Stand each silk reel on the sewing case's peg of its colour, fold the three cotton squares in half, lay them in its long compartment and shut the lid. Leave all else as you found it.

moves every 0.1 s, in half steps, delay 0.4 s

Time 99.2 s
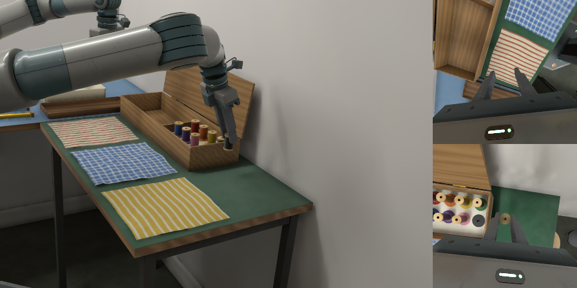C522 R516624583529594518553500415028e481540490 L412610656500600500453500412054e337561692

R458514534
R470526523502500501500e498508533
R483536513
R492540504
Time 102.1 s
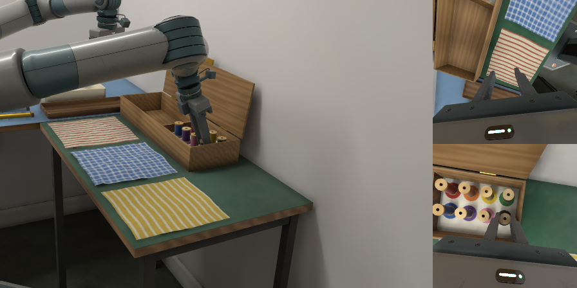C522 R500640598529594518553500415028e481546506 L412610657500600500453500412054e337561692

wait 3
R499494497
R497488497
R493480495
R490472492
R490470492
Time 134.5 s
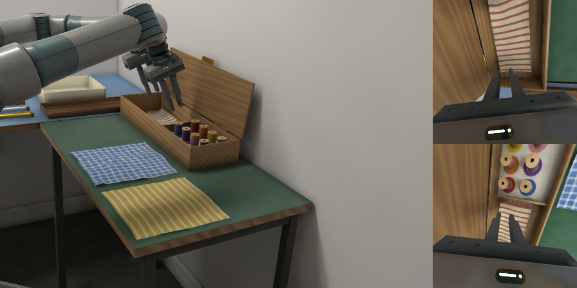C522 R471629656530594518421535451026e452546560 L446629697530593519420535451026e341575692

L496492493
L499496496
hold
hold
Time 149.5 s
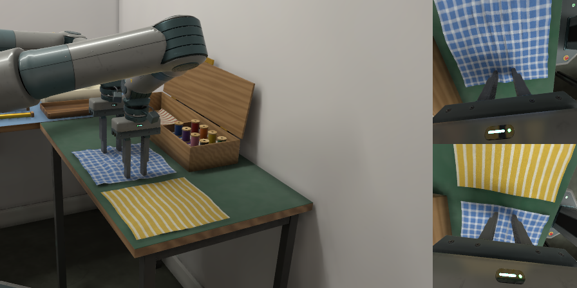C522 R451655566500600500415500447038e482545500 L425655607500600500415500447038e375587676

R499502499500500500496 L499502499500500500495
hold
R499502499500500500496 L497502500500500500496
hold
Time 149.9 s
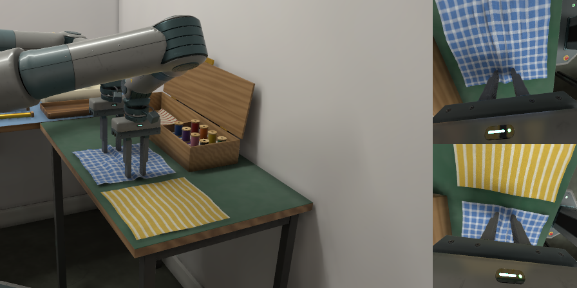C522 R451655566500600500415500447034e482545500 L425655607500600500415500447034e375587676

R497502497500500500496 L497502500500500500496
hold
hold
hold
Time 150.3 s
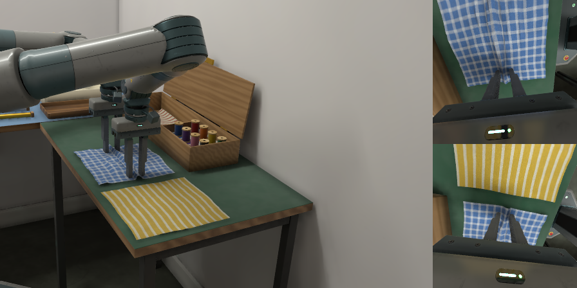C522 R451655566500600500415500447026e482545499 L425655607500600500415500447026e375587676

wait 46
R499504499500500500496 L499502499500500500496
hold
R499504499500500500497
hold
R499504499500500500497 L499502499500500500496
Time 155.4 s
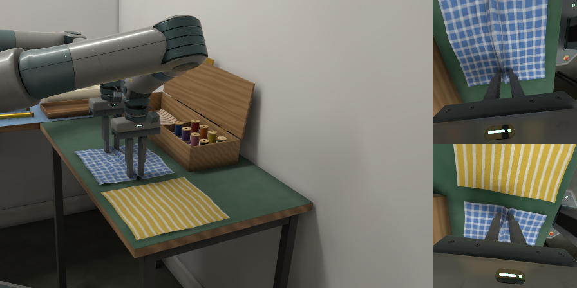C522 R451655566500600500415500447022e482545499 L425655607500600500415500447020e375587676

hold
L499504499500500500497
L499504499500500500493
R499504499500500500497 L497504500500500500497
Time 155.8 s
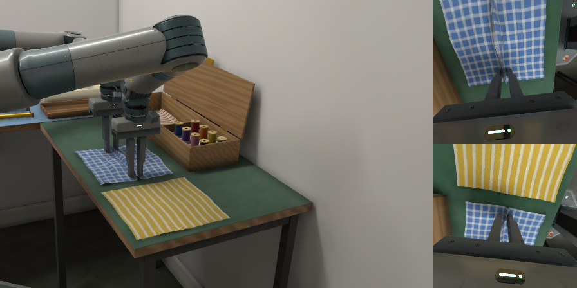C522 R451655566500600500415500447013e482545499 L425655607500600500415500447014e375587676

L497504500500500500504
R499504499500500500497
hold
R499504499500500500504
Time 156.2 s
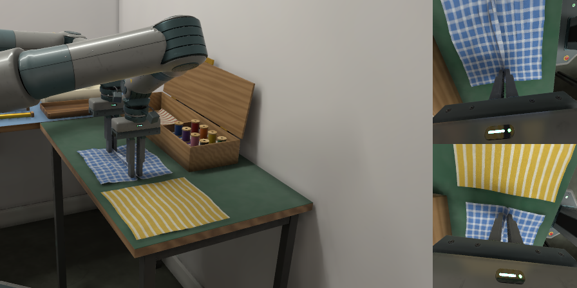C522 R451655566500600500415500447011e482545499 L425655607500600500415500447006e375587676

hold
R499504499500500500497 L499504499500500500497
hold
R499504499500500500497
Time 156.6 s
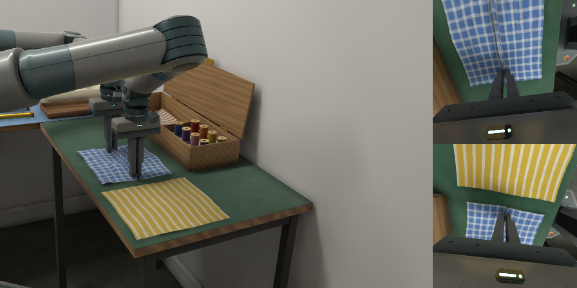C522 R451655566500600500415500447007e482545499 L425655607500600500415500447009e375587676

L497504500500500500497
hold
hold
L497504500500500500504
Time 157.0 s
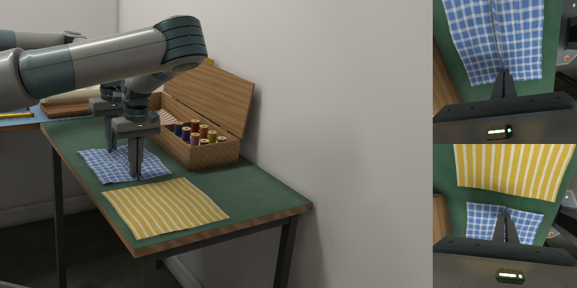C522 R451655566500600500415500447002e482545499 L426655607500600500415500447002e375587676

R499504499500500500504
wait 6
R499500499 L497500500
R499494499 L497494500
R499486499 L497486500
R499476499 L499476499
R499468499 L497468497
R499462499 L497462497
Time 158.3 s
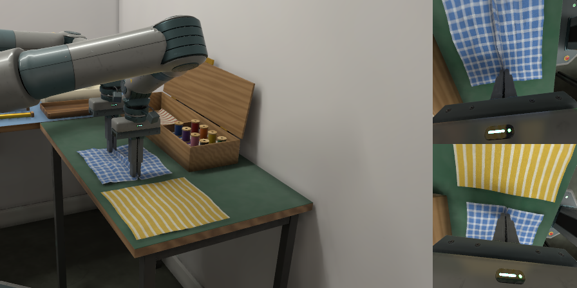C522 R451655566500600500415500447002e482545499 L426655607501600500415500447002e375587676

R497456500 L497458500
R497454500e490470493 L497452500
R497450500 L497450500
R499450499 L499450499
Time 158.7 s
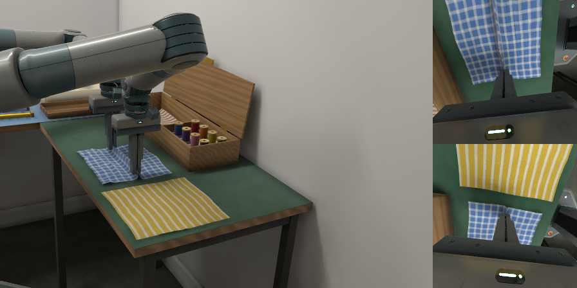C522 R451651566500600500415500447002e481542497 L425651607501600500415500447002e375584676

R499450499 L499450499
R499450499 L499450499
R499450499 L499450499
R497450500e495488491 L497450500e503464497
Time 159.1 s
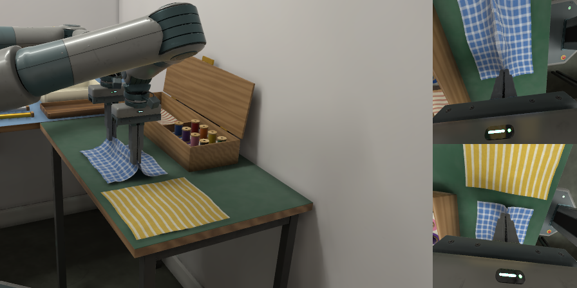C522 R451643566500600500415500447002e479536495 L425643607501600500415500447002e376579676

R499450499e487472493 L499450499
R499450499e486470494 L500448500
R499450501 L497450503
R494450506 L496452507
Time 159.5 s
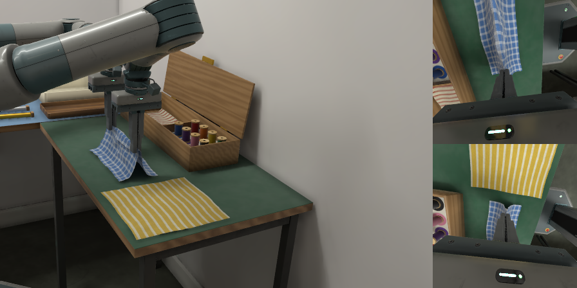C522 R451634566500600500415500447002e478532492 L425634607501600500415500447002e376573676

R493458518499500499500 L493458518
R489466529500500497500 L489466529501500499500
R483480543 L483480543
R480490555503500497500 L479490553503500497500
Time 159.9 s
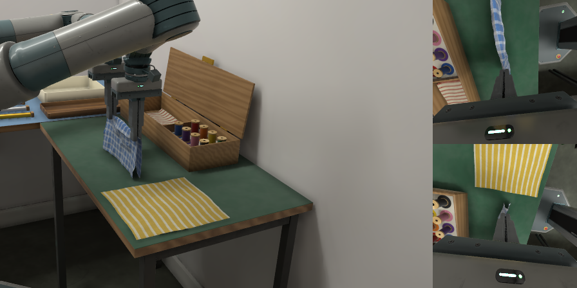C522 R451625566500600500415500447002e475527491 L425625608501600500415500447002e376567676

R476498562502500496500 L477496563503500497500
R476500567503500494500e484494573 L476498567503500497500
R474500572e481494573 L476500570503500497500
R476498573504500496500e481498573 L474500572504500496500
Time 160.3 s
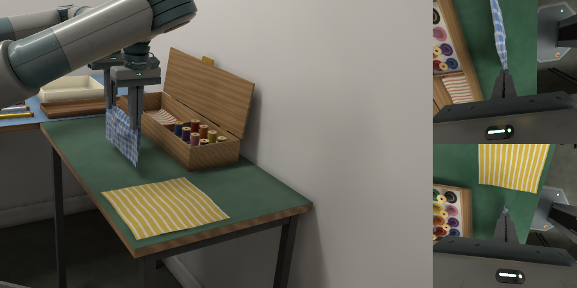C522 R449619572501600500415501447002e473524497 L424620613501600500415501447002e370565680

R474500572e480500572 L474500572504500496500
R476500570504500496500e479504573 L474500572504500496500
R476500570e477506572 L474500572
R474500572504500496500 L476500570503500494500
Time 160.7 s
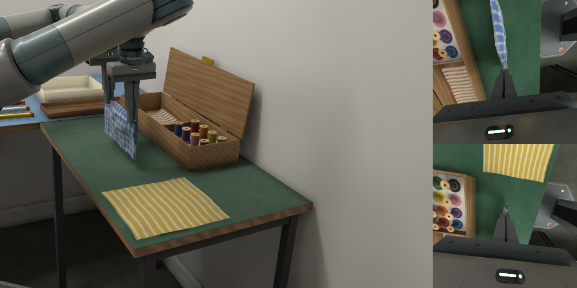C522 R445620585504600501415504447002e470523511 L420620626503600502415504447002e358566686

R474500572504500496500 L476500570
R474500572504500496500 L476500570504500496500
R476500570504500496500 L477498572504500496500
R477500569504500496500 L477498569
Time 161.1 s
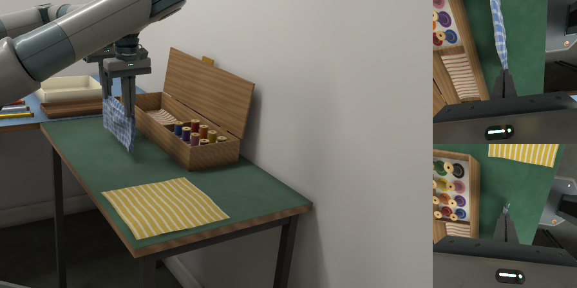C522 R441620598506600503415506448002e466523524 L415620639505600504415507447002e345568690

R479500565 L477498566503500497500
R479498562503500494500 L479498562503500497500
R480498555 L480498555504500496500
R483498549 L482500548e455498505
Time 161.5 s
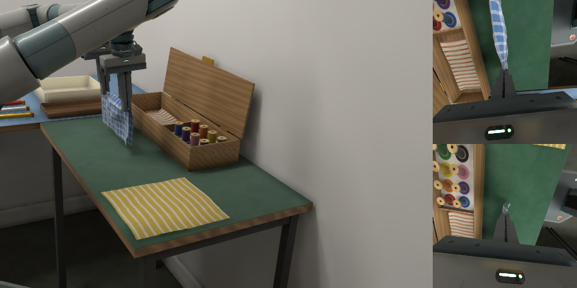C522 R436620611508600505415509448002e460524535 L411620653508600505415510448002e333569693

R485500542503500497500e475508538 L485500542503500497500e462498503
R486500535e478506532 L488498537
R491498528e481504526 L491496528
R492498521 L491498522501500499500
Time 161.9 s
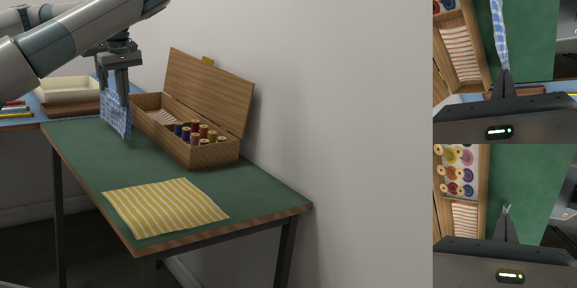C522 R432620623511599505415512448002e455526545 L407620664510599506416512448002e324570694

R494498517501500499500 L493498515
R494498511 L496498510501500499500
hold
L499498501
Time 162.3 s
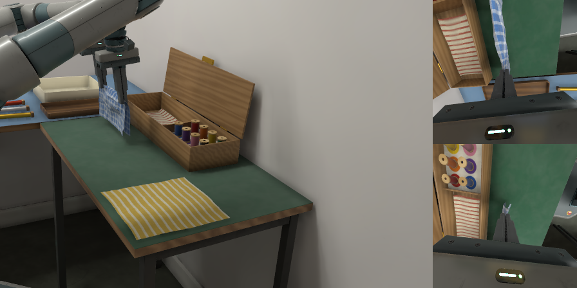C522 R430620630511599506416513448002e451527550 L405621671511599507416513448002e319570695

hold
hold
hold
hold
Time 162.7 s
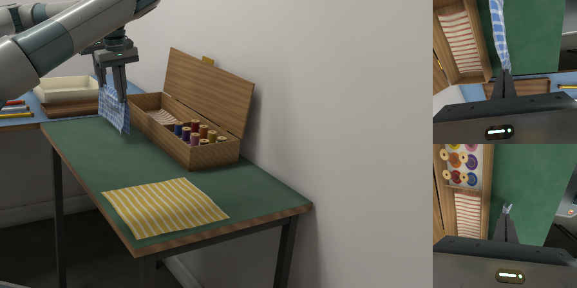C522 R430620632512599507416514448002e450527551 L404621673512599508416514448002e318570695

hold
hold
hold
hold
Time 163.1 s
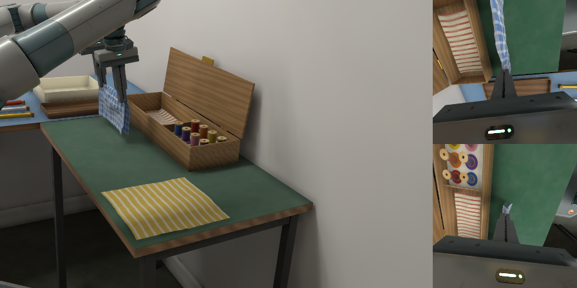C522 R430620632512599507416514448002e450527551 L404621673512599508416514448002e318570695

hold
hold
hold
hold
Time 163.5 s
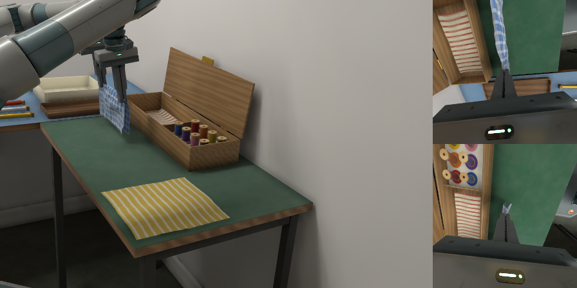C522 R430620632512599507416514448002e450527551 L404621673512599508416514448002e318570695

hold
R503498500501500499500 L504496499
R508498503 L508498503500500497500
R517500509503500497500 L515498507502500496500
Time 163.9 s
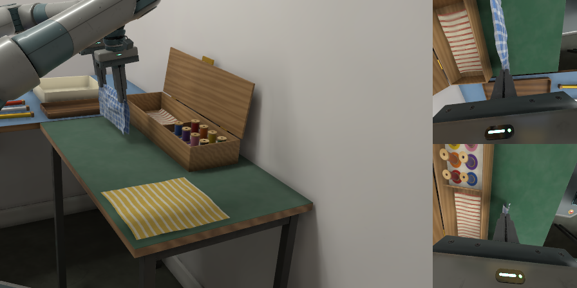C522 R430620632512599507416514448002e450527551 L404621673512599508416514448002e318570695

R524500510503500494500 L522500512503500494500
R532500516504500493500 L531500518504500493500
R536500521506500492500 L536500521506500492500
R543502525507500490500 L543500525507500490500
R549502528506500489500 L549500528507500490500
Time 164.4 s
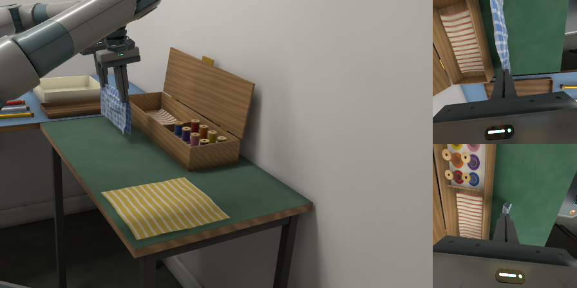C522 R432621633513599508416516448002e450528551 L407621674514599508416516448002e319571695

R552502528507500487500 L553500529509500489500
R552502528507500487500 L553502529507500487500
R549504528507498490500 L549504528506500489500
R545506526506500492500 L543506525504500490500
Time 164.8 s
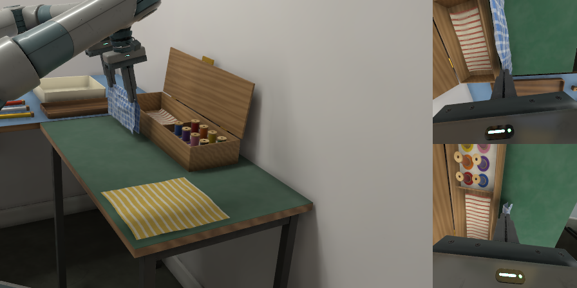C522 R440621638519598511417522449002e450529552 L414621679518598511417522449002e322572695

R541508522506500492500 L539508524506500492500
R536510521506500492500 L536510521506500492500
R535514519504500493500 L535512519504500493500e518506499
R534518518503500494500 L534516518504500493500e520504498
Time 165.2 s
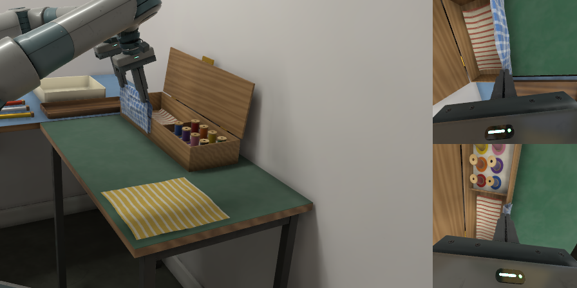C522 R449622644525596515419529450002e450532554 L423622685525596515418529450002e326573694

R534520518503500494500 L534518518506500494500
R531520518504500496500 L532520519
R531520518504500496500 L531520518503500494500
R531520515504500496500 L529522516
